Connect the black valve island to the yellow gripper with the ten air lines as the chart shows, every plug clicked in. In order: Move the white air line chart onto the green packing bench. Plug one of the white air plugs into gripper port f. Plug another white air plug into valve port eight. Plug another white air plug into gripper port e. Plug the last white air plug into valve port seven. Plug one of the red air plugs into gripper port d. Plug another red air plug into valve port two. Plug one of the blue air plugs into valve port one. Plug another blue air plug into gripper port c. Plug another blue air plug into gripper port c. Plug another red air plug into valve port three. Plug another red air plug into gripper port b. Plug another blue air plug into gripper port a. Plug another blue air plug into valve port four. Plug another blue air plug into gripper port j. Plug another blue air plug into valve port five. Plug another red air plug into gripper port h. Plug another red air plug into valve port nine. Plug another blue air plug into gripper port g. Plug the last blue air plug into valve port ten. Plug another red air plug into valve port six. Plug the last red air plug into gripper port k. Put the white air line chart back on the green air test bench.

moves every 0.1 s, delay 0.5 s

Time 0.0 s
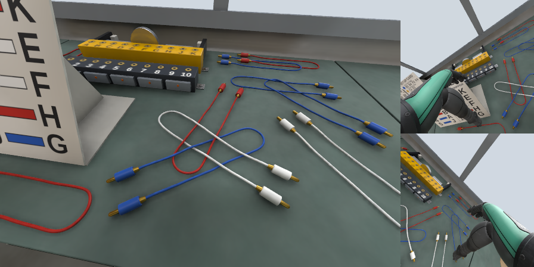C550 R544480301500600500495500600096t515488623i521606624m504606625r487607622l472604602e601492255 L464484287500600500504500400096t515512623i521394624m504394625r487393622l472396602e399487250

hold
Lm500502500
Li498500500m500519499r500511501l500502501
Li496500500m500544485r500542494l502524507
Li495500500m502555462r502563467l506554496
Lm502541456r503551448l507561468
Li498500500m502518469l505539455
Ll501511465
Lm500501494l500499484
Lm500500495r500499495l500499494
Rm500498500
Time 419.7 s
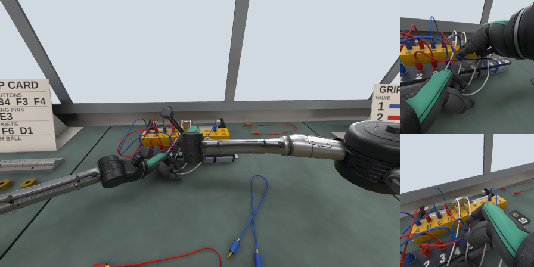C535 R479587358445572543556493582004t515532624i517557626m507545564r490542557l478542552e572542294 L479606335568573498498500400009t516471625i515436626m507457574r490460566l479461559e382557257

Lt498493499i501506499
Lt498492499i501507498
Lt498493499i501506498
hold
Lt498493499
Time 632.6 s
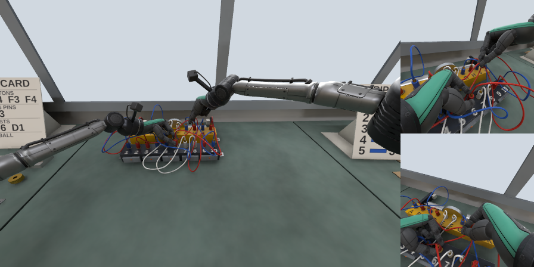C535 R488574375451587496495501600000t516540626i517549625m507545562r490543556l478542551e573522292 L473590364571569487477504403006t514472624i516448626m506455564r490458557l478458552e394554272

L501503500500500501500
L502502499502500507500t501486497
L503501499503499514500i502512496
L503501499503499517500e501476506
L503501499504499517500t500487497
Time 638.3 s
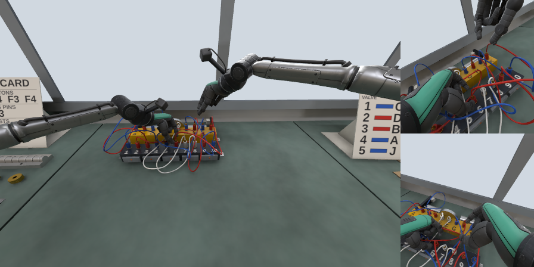C535 R501559370451587497495501600017t515524624i515570625m507544574r490540566l478539559e585516285 L471586364535593496478504403017t515476624i515430626m507457574r490460566l478461559e396538276

hold
hold
hold
hold
hold
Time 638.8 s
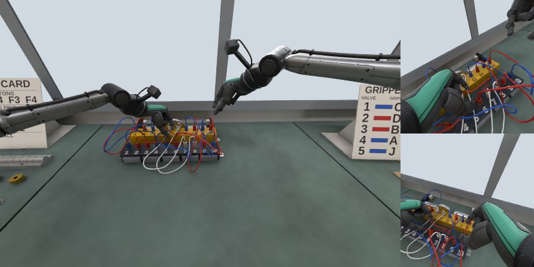C535 R511556364450587497495501600017t515524624i515570625m507544574r490540566l478539559e595516279 L468579365535593496478504403018t515476624i515430626m507457574r490460566l478461559e395535275

L500501500
R500501500
hold
R500500499
hold
L500498500
L497494500
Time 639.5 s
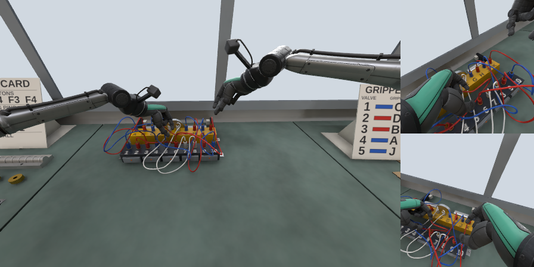C535 R511556364451587496495501600017t515524624i515570625m507544574r490540566l478539559e595516279 L468580365535593496478504403018t515476624i515430626m507457574r490460566l478461559e395535275

L492488499
L482481498498500498500
L474475498496499496500
L468475498493498494500
L467478497492498492500
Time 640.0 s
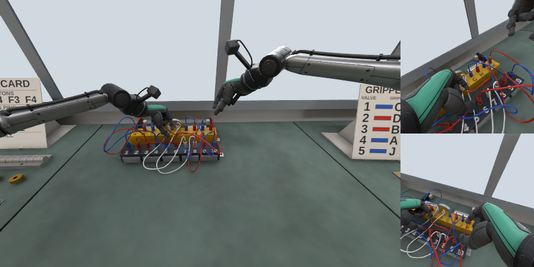C535 R511556364451587496495501600017t515524624i515570625m507544574r490540566l478539559e595516279 L468579365535593496478504403018t515476624i515430626m507457574r490460566l478461559e395535275

L473485497492498492500
L482491498494498495500
L491496499497499497500
L497498499499500499500e499498499
L500500500e500496499
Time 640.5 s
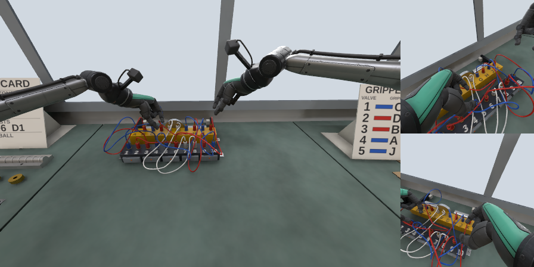C535 R511556364451587496495501600017t515524624i515570625m507544574r490540566l478539559e595516279 L458570364540591491480500402018t515476624i515430626m507457574r490460566l478461559e391534271

hold
hold
R506500499498501503500t500497500i500503500 L497499499498499498500t500503500i500498499
R514499498496502506500t500495500i500505500 L494497499495497495500t500505500i500496499
R526499496492504511500 L490494498491494490500i500496500
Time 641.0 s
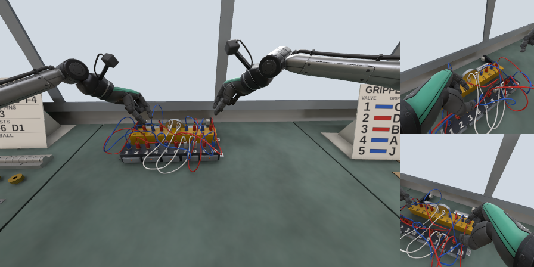C535 R511556364451587496495501600017t515524624i515570625m507544574r490540566l478539559e595516279 L450565363548586485482493402018t515476624i515430626m507457574r490460566l478461559e389534269

R535499494488505515500 L486492497488492486500
R542501493485506518500 L483491496486490484500
R544500493485506520500e524519480 L481491496485489483500
R545500492485507520500e521515480 L481491496485489482500
R544500492484507519500 L481491496485490482500
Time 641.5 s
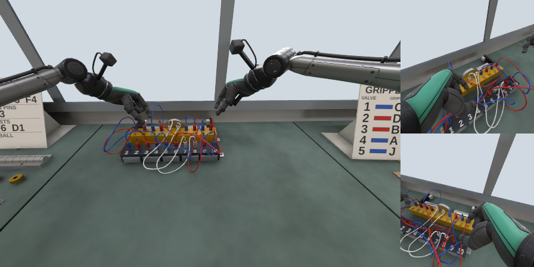C535 R515556363445583494497505600023t515521624i515573625m507544574r490540566l478539559e600519276 L448564363553583482484489402022t515479624i515428625m507456574r490460566l478461559e389534269

R542500492485506519500 L482492495486490483500
R538502493487505517500 L484493496487491484500
R529501495490504513500 L489495497490493488500
R518500496493502508500 L492496498494496492500
R509499498496501504500 L496498498497498496500
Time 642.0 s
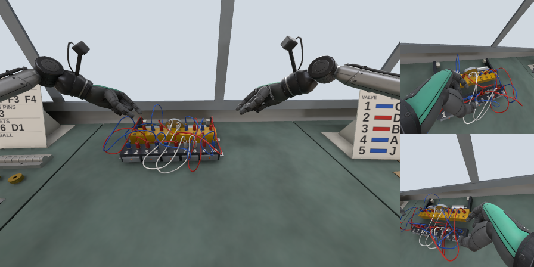C535 R536554359419557483503532595025t515519624i515575625m507544574r490540566l478539559e612528265 L440558360579556477496466406024t515481624i515426626m507456574r490460566l478461559e386536265

hold
hold
hold
B500499500
B500496500
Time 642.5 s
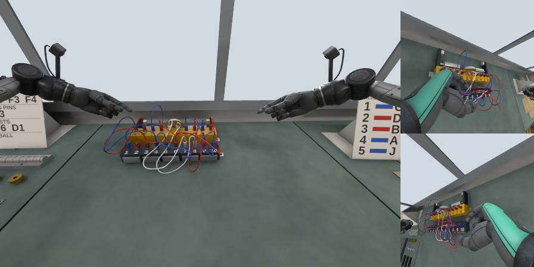C535 R550554356407533481500549587025t515519624i515575625m507544574r490540566l478539559e615533261 L434554359592534480499451413024t515481624i515426626m507456574r490460566l478461559e384538263

R500500500 B500491500
L502499500 B500485500
B500480500
B500476500
B500471500
B500467500
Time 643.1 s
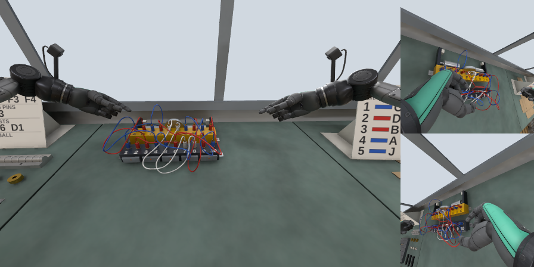C535 R551553356407532481500550586025t515519624i515575625m507544574r490540566l478539559e616533261 L434555359592532480499450414024t515481624i515426626m507456574r490460566l478461559e384539263

B500462500
B500458500
B500454500
B500450500
B500447500
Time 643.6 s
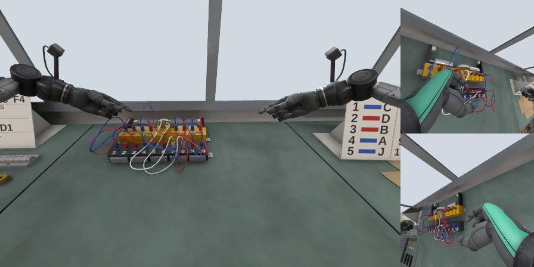C535 R551554356407532481500550586025t515519624i515575625m507544574r490540566l478539559e616533261 L434554359592532480499450414024t515481624i515426626m507456574r490460566l478461559e384539263

B500444500
B499441500
B499438500
B500436500
B500434500
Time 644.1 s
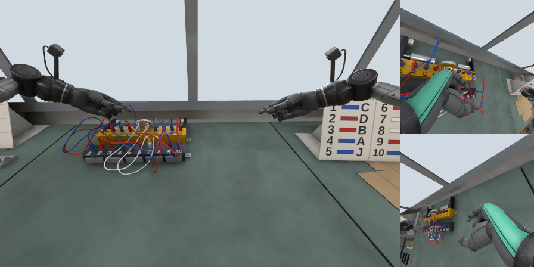C535 R551554356407532481500550586025t515519624i515575625m507544574r490540566l478539559e616533261 L434554359592532480499450414024t515481624i515426626m507456574r490460566l478461559e384539263

B500432500
B500431500
B500431500
B500430500
B500430500
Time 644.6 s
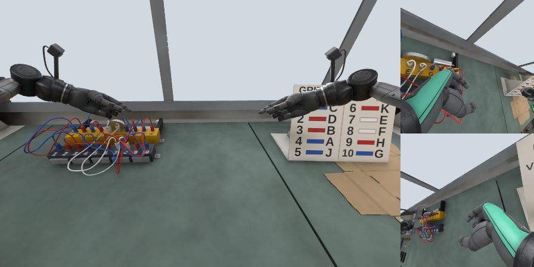C535 R551553356407532481500550586025t515519624i515575625m507544574r490540566l478539559e612533261 L434554359592533480499450413024t515481624i515426626m507456574r490460566l478461559e380539263

B500430500
B500431500
B500432501
B499433500
B499435500
